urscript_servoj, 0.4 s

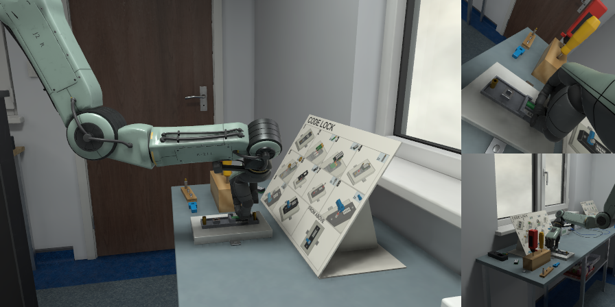R joints -10 16 78 38 -100 -97, 497 198 29, -1 2 -100, -36 93 2, 0, tips 22 48 127, 25 64 130, 8 52 86, -13 49 77. Torso joints 719. Base. Camera 623 -619 398, -18 96 -24, 98 18 -1
servoj([-0.1738, 0.2734, 1.3589, 0.6655, -1.7411, -1.6864])
rq_move(255)
set_thumb([0.022, 0.048, 0.127])
set_index([0.025, 0.064, 0.130])
set_middle([0.008, 0.052, 0.086])
set_ring([-0.013, 0.049, 0.077])
set_torso([0.719])
set_base([0.000, 0.000, 0.0000])

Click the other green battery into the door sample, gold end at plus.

servoj([-0.1869, 0.1643, 1.6330, 0.6919, -1.6815, -1.4193])
rq_move(233)
set_thumb([0.023, 0.036, 0.129])
set_index([0.023, 0.077, 0.130])
set_middle([0.008, 0.052, 0.089])
set_ring([-0.013, 0.048, 0.079])
